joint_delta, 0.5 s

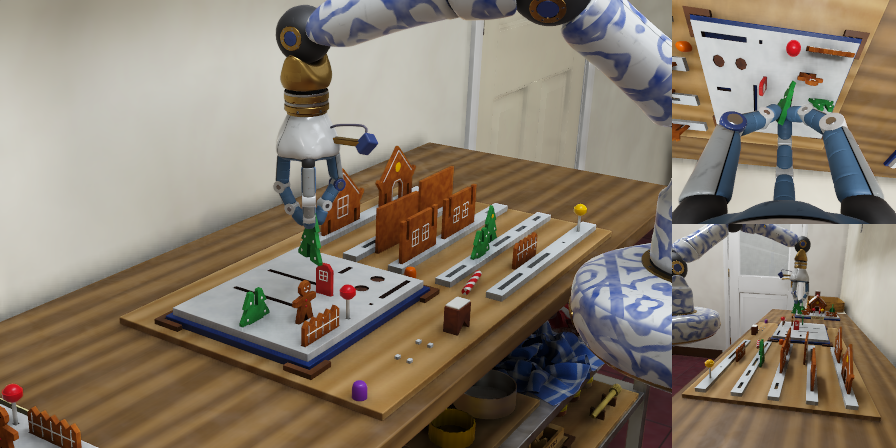R joints -34 47 -49 79 35 71 -61, 592 45 949, -3 -2 -100, 73 68 -3, 6, tips 0 -12 147, 8 6 145, -8 6 145. Torso joints 513. Camera 314 1274 1397, 18 -92 -34, -98 -20 1

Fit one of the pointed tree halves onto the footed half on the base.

R556602580271485568418494t500508496i494495496m506495496
